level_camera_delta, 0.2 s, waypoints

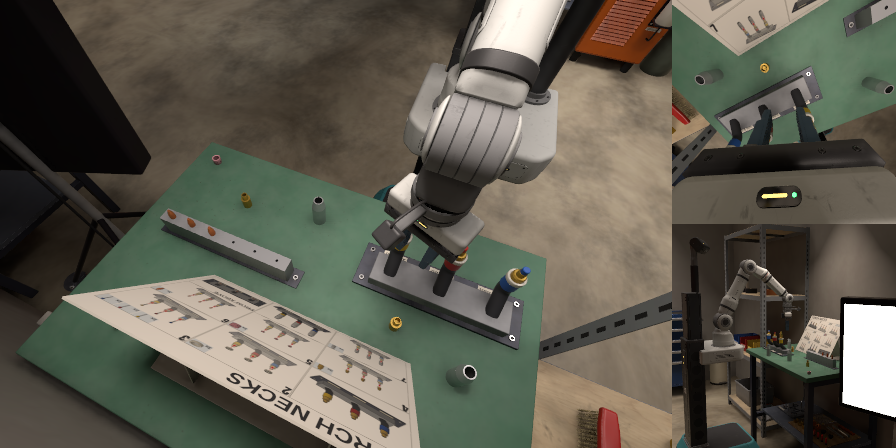R 124 422 220, 0 100 1, -70 -1 71, 35. Base. Camera 609, 1 84 54, 100 -1 0

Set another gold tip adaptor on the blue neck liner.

R498540473500481500500
